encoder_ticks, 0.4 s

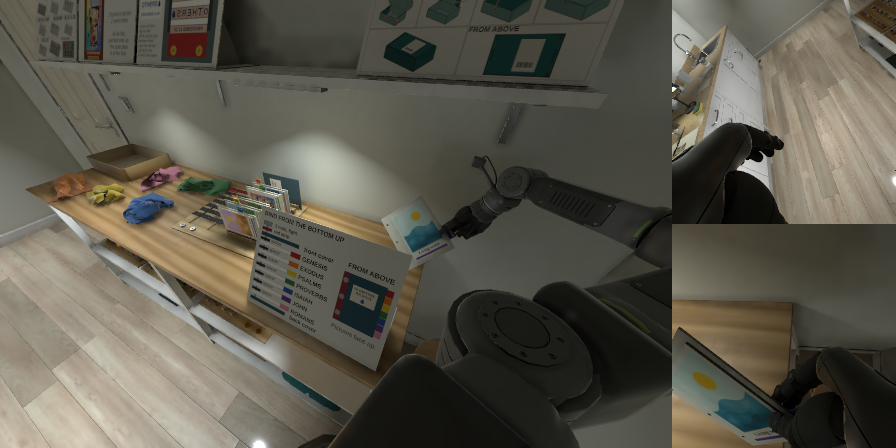R joints 82 126 -90 98 107 -62 70, 201 -626 192, 43 60 -67, 11 -78 -62, 0, tips 16 40 124, 24 55 126, 7 55 125, -10 43 56, -22 42 51. L joints 100 93 -61 141 83 -106 71, 276 380 343, 0 0 -100, -87 -50 0, 96, tips 15 12 123, 21 -106 124, 4 -106 125, -13 -107 122, -28 -104 102. Torso joints 375. Base. Head -43 39. Camera 51 -60 619, 57 -53 -62, -68 -73 0
2978,3477,1022,3166,3263,1347,2840,0,16,40,124,24,55,126,7,55,125,-10,43,56,-22,42,51,3191,3110,1351,3648,2994,847,2850,96,15,12,123,21,-106,124,4,-106,125,-13,-107,122,-28,-104,102,375,0,0,2048,1557,2486

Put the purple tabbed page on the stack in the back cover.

2940,3362,1019,3191,3247,1385,3159,0,18,60,116,21,43,122,5,47,121,-11,43,56,-21,41,51,3191,3112,1351,3649,2995,847,2850,96,15,12,123,21,-106,124,4,-106,125,-13,-107,122,-28,-104,102,375,0,0,2048,1559,2486
